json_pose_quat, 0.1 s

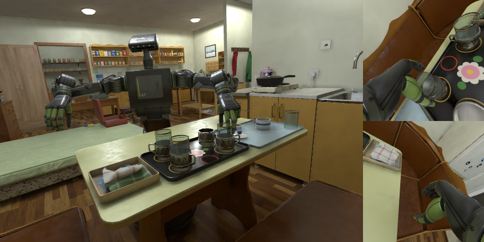R 530 -324 155, 14 0 -99, 99 8 14, 60, tips 15 10 125, 21 84 125, 4 85 126, -12 84 122, -28 87 109. L 583 350 106, 0 0 -100, -100 -10 0, 93, tips 15 7 124, 24 -100 125, 7 -100 125, -10 -40 63, -21 -39 58. Base. Camera 1335 141 328, -97 4 -23, 5 100 -7
{"right": {"position": [0.530, -0.324, 0.155], "rotation": [0.052, 0.677, 0.733, 0.047], "gripper": 0.060, "thumb": [0.015, 0.010, 0.125], "index": [0.021, 0.084, 0.125], "middle": [0.004, 0.085, 0.126], "ring": [-0.012, 0.084, 0.122], "little": [-0.028, 0.087, 0.109]}, "left": {"position": [0.583, 0.350, 0.106], "rotation": [0.002, 0.740, -0.672, 0.001], "gripper": 0.093, "thumb": [0.015, 0.007, 0.124], "index": [0.024, -0.100, 0.125], "middle": [0.007, -0.100, 0.125], "ring": [-0.010, -0.040, 0.063], "little": [-0.021, -0.039, 0.058]}, "base": [0.000, 0.000, 0.000]}

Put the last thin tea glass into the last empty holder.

{"right": {"position": [0.530, -0.323, 0.154], "thumb": [0.015, 0.009, 0.125]}, "left": {"position": [0.583, 0.350, 0.109], "ring": [-0.010, -0.039, 0.064], "little": [-0.021, -0.039, 0.059]}}
